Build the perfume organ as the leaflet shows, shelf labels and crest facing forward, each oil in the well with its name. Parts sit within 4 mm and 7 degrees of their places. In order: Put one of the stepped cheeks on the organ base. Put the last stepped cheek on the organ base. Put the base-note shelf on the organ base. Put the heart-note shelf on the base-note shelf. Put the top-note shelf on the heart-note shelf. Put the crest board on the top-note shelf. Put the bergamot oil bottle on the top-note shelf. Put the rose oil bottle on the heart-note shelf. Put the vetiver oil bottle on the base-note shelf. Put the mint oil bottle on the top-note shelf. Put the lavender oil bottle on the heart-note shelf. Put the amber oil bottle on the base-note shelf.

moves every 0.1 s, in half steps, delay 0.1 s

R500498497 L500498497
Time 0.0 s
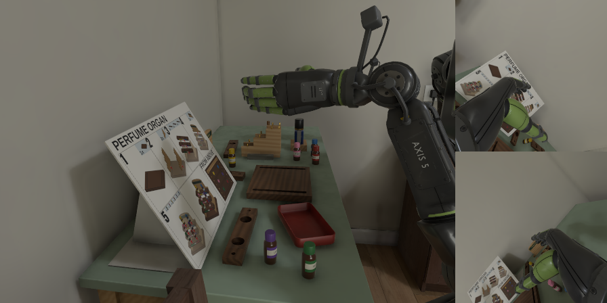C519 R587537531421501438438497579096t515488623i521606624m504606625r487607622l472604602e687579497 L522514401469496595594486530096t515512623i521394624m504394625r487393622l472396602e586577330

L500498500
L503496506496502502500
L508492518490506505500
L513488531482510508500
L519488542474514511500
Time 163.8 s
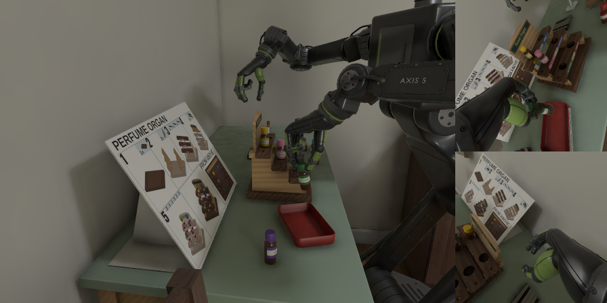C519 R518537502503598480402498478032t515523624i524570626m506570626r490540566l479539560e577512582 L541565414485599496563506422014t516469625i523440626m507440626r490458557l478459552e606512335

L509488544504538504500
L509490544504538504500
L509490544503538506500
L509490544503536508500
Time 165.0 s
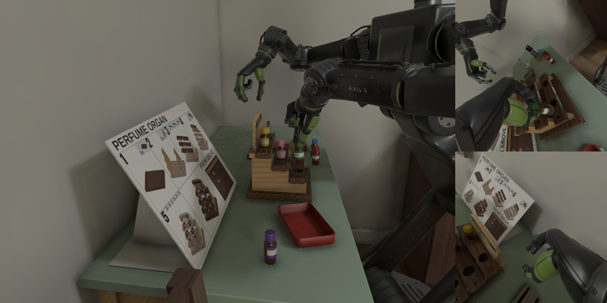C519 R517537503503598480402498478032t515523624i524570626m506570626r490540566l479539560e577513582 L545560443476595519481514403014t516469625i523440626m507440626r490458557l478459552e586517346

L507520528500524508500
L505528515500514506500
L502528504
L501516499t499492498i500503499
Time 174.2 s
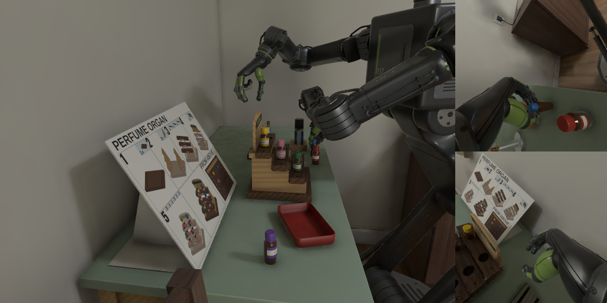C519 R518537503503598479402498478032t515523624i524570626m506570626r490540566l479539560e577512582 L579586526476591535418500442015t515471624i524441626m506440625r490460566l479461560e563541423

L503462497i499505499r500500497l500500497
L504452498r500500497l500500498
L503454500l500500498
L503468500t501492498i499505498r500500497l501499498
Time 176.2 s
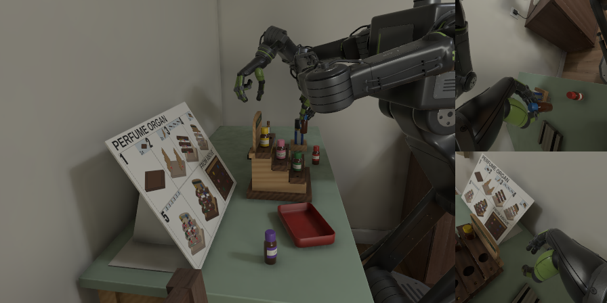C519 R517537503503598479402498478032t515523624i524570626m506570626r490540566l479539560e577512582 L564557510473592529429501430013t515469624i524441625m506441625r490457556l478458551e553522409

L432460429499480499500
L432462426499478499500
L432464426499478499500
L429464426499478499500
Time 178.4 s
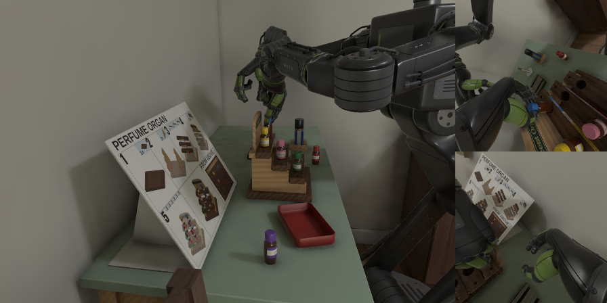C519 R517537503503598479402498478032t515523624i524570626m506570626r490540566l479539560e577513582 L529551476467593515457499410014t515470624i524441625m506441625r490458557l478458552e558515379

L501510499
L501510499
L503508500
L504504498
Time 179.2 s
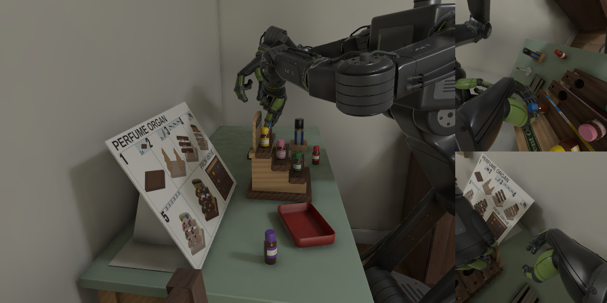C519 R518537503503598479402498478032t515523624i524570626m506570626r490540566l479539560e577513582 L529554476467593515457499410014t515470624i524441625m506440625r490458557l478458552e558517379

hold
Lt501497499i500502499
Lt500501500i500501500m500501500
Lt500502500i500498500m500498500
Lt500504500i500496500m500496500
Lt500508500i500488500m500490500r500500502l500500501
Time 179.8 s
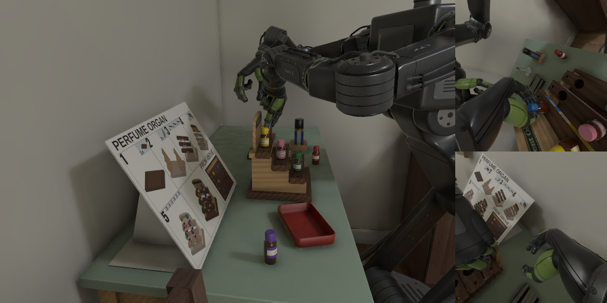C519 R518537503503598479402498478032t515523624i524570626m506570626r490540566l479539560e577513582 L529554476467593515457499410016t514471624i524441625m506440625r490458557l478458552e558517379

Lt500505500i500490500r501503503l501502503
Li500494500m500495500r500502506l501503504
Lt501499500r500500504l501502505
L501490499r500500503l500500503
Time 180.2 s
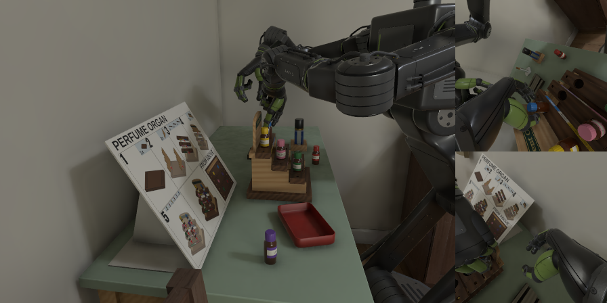C519 R518537503503598479402498478032t515523624i524570626m506570626r490540566l479539560e577513582 L529555476467593515457499410032t514477624i524430625m506430625r490460560l479460554e558517379

L503478497r500500502l500499503
L503470497r500500502l500500502
L503464497r500500502
L505462491501496501500r500500502
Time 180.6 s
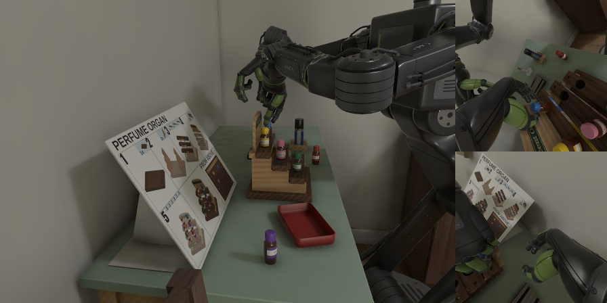C519 R518537503503598479402498478032t515523624i524570626m506570626r490540566l479539560e577513582 L529551476467593515457499410031t515476624i524430625m506430625r490460564l478460559e558516379

L509468478503488500500
L511482461506478500500t500505500i500495500m500495500
L513498447508470500500
L516508438510466498500
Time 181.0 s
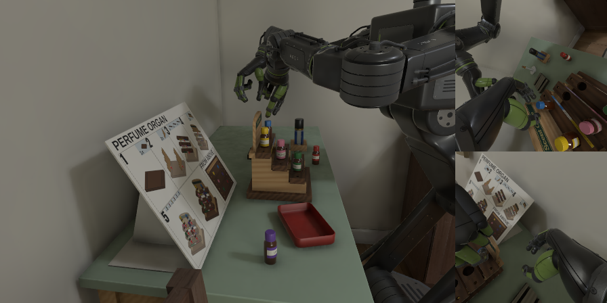C519 R517537503503598479402498478032t515523624i524570626m506570626r490540566l479539560e577513582 L530545472466593514466501406032t515477624i524429625m506429625r490460566l478461559e560513374

L516510438510464498500i500499500
L516512441510464498500
L516514441511464500500
L516512441511466500500
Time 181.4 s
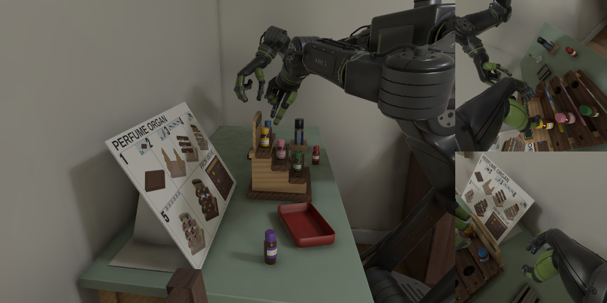C519 R518537503503598480402498478032t515523624i524570626m506570626r490540566l479539560e577513582 L533547459464592512492509401040t515481624i524425625m506425625r490460566l478461559e570516359

L516512441511466500500
L515514440510464498500
L512514440510464498500
L510512442510464498500e561496461
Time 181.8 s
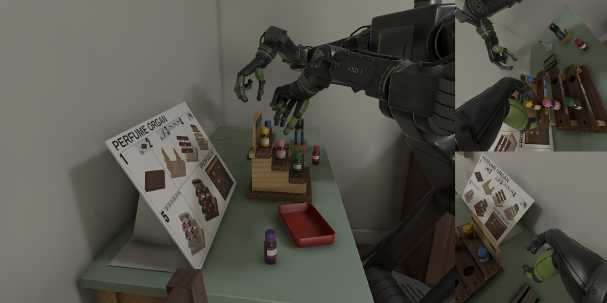C519 R518537503503598479402498478032t515523624i524570626m506570626r490540566l479539560e577513582 L536550446461592509519518403040t515481624i524425625m506425625r490460566l478461559e584519347

L508512442510466498500e558496469
L505512445508466497500e555500472
L503514443508464497500
L501512443507464498500
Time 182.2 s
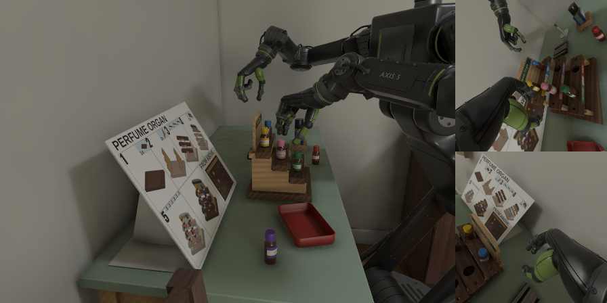C519 R518537502503598480402498478032t515523624i524570626m506570626r490540566l479539560e577512582 L537553433461592506544524413040t515481624i524425625m506425625r490460566l478461559e597519340

L498512443506464497500
L495512444507464495500
L494512445507464495500
L489512447504464496500
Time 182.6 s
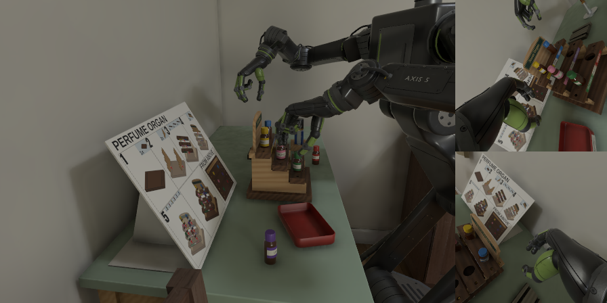C519 R518537502503598480402498478032t515523624i524570626m506570626r490540566l479539560e577512582 L536557420463593501566528430040t515481624i524425625m506425625r490460566l478461559e607518336

L487512447503464497500
L485512445501464496500
L485510448501464496500
L481510450501462496500
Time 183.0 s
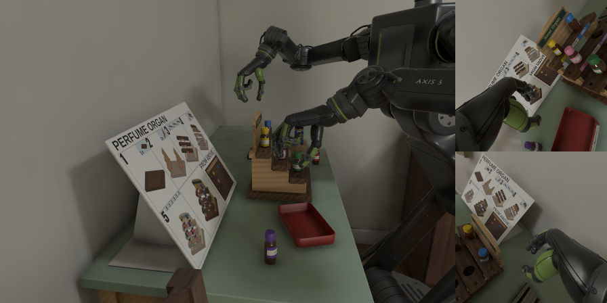C519 R518537502503598480402498478032t515523624i524570626m506570626r490540566l479539560e577512582 L533560408466594494583527452040t515481624i524425625m506425625r490460566l478461559e612517334

L478510450500464494500
L478510450500464494500
L478510450498464496500
L477512451497464497500
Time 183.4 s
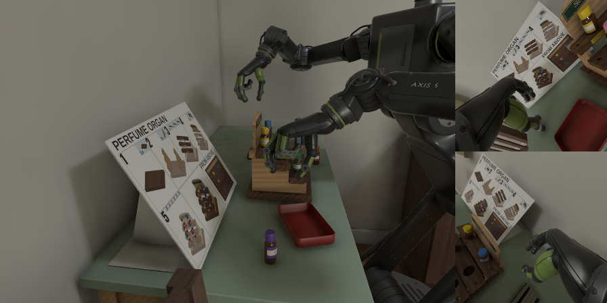C519 R518537502503598480402498478032t515523624i524570626m506570626r490540566l479539560e577512582 L528562396473595487594524477040t515481624i524425625m506425625r490460566l478461559e610519335

L475512450497462497500
L475512450496462499500e474512511
L475514450493464499500
L477518451493464499500
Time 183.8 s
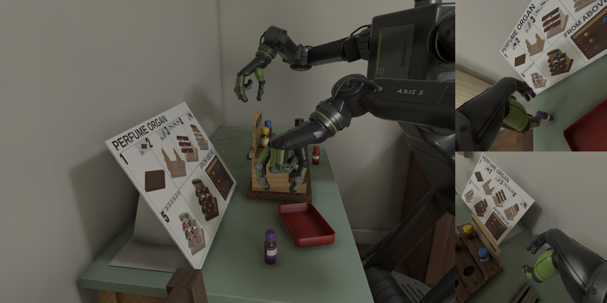C519 R518537502503598480402498478032t515523624i524570626m506570626r490540566l479539560e577512582 L522565385480596478598521505040t515481624i524425625m506425625r490460566l478461559e606522337

L478522450494464500500
L483528462496474502500
L494536483497488500500
L501530496
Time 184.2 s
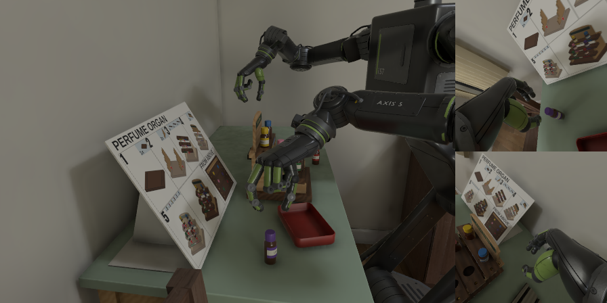C519 R517537502503598480402498478032t515523624i524570626m506570626r490540566l479539560e577512582 L517571374487595471594522527040t515481624i524425625m506425625r490460566l478461559e602526340

L501514501
hold
hold
hold
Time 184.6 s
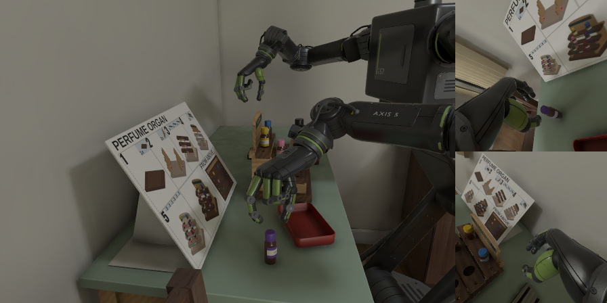C519 R518537502503598480402498478032t515523624i524570626m506570626r490540566l479539560e577512582 L517575374487595470593522528040t515481624i524425625m506425625r490460566l478461559e602528341

hold
hold
hold
L503496503
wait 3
L501522501t500498500i500501500m500501500
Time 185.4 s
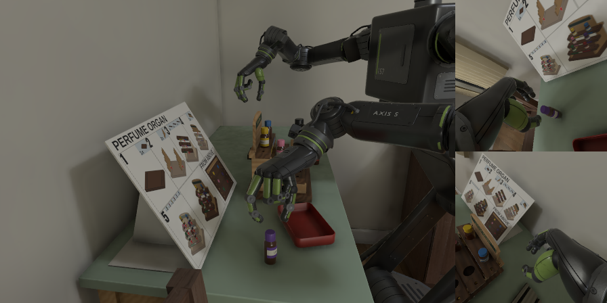C519 R518537502503598480402498478032t515523624i524570626m506570626r490540566l479539560e577512582 L517575374487595470593522528040t515481624i524425625m506425625r490460566l478461559e601528341

L501544499t500493499i499503499m500503499r500500499l501500499
L501548499t500498500i500501500m500501500r500500501l501500500
L501536501t500495500i500503500m500502500r500500499
L501518501500500500500t500501500i500499500m500500501r500500501l500500501
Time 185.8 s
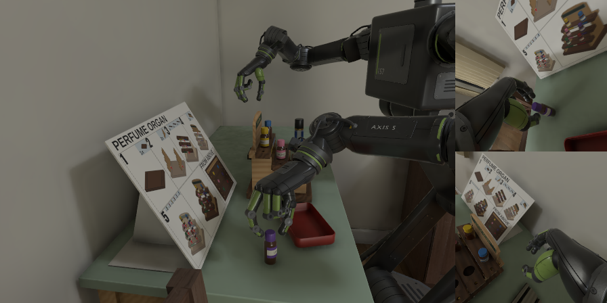C519 R518537502503598480402498478032t515523624i524570626m506570626r490540566l479539560e577512582 L517584374487595470593521528035t515477624i524427625m506427625r490460566l479461559e602531342

L503504500t500496500i500502500m500502500r500500499l500500499
Lt500499500i500501500m500501500r500500501l500500501
Lt500495499i500503500m500503499r500500499l500500499
Lt500497500i500504500m500505500r500500501l500500501
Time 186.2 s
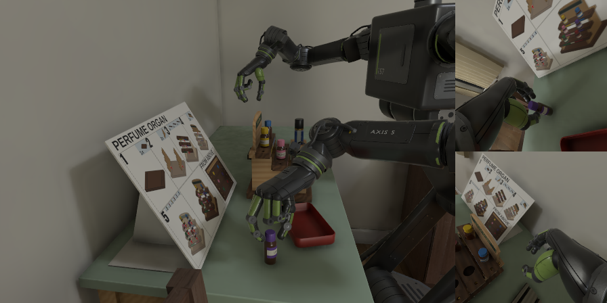C519 R518537502503598480402498478032t515523624i524570626m506570626r490540566l479539560e577512582 L517585374488595470593521528030t515474624i524429625m506429625r490460566l479461559e602532343

Li500504500
Li500504501m500504501
Lt500498500i500504500m500505500
Lt500497500i500505500m500505500
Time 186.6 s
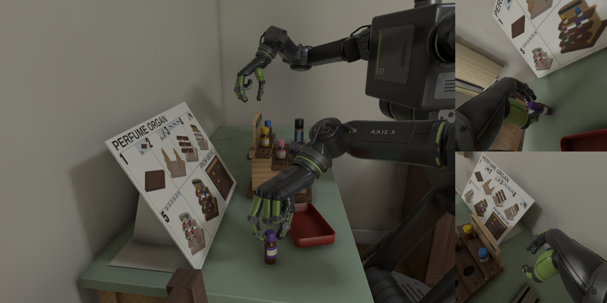C519 R518537502503598480402498478032t515523624i524570626m506570626r490540566l479539560e577512582 L517585374488595470593521528023t515472624i524434626m506434626r490460566l479461560e602532343

Li500506500m500506500
Lt499497500i500505500m500505500
Lt499500501i500506500m500506500
Lt500499500i500502499m500501499r500500499
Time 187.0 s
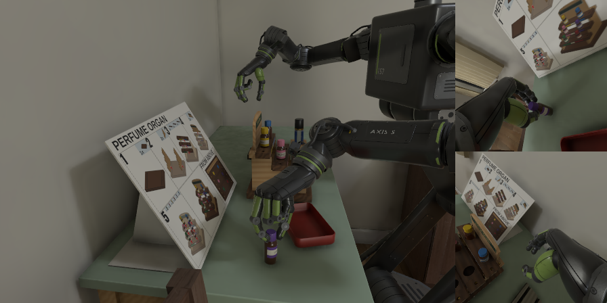C519 R518537502503598480402498478032t515523624i524570626m506570626r490540566l479539560e577512582 L517585374487595470593521528015t515470624i524439626m506440626r490460567l479461560e602532343

Lt501493498i499503499m500502498r500500498l500500499
Lt502487496i499503498m500503497r500500497l501500497
L500496500i499504498m500504498r500500497
L501480501t501489497i499506498m500506498r500500497l501499497
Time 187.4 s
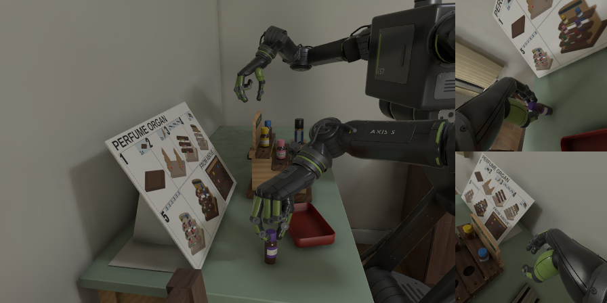C519 R518537502503598480402498478032t515523624i524570626m506570626r490540566l479539560e577512582 L517585374488595470593521528013t515468624i524440625m506440625r490460564l479461558e602532343

L501462501i499507498r500500497l501500497
L503452500r500500497l500500498
L503454500m500505498r500500497l500500498
L501470501
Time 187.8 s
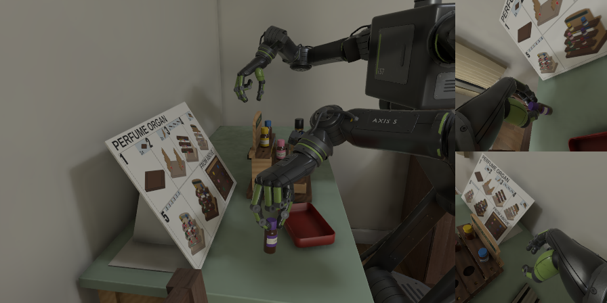C519 R518537502503598480402498478032t515523624i524570626m506570626r490540566l479539560e577512582 L517578374487595470593521528013t515469624i524441625m506441625r490460560l479461555e602530342

L501488501r500499497l500499498
hold
hold
Lr500499499l500499499
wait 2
